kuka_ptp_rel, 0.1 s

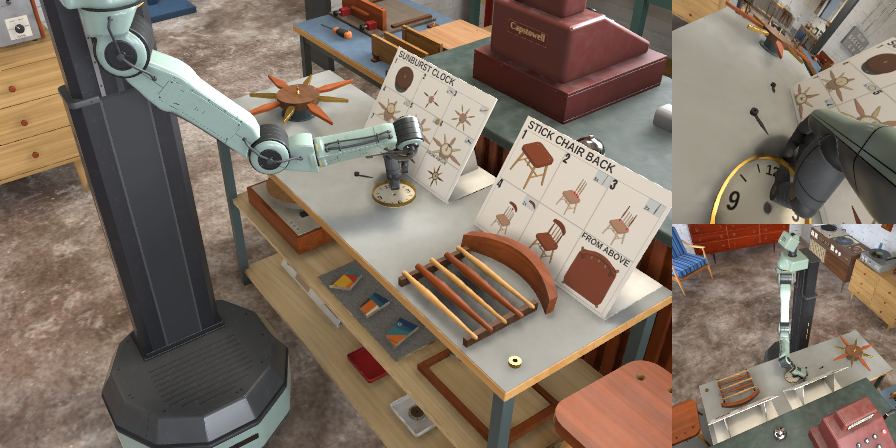R joints -65 38 59 38 -95 -84, 221 606 -1, -1 1 -100, -89 45 1, 8, tips 22 37 128, 24 76 130, 7 52 90, -13 48 80. Torso joints 582. Base. Camera 1590 -344 1105, -70 39 -60, 52 85 -5

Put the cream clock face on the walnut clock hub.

PTP_REL {A1 -0.01, A2 -0.02, A3 0.05, A4 0.00, A5 -0.01, A6 0.02}
GRIP(2.1)
SET_thumb({thumb_x 0.0, thumb_y 1.5, thumb_z 0.0})
SET_index({index_x 0.0, index_y -2.0, index_z 0.0})
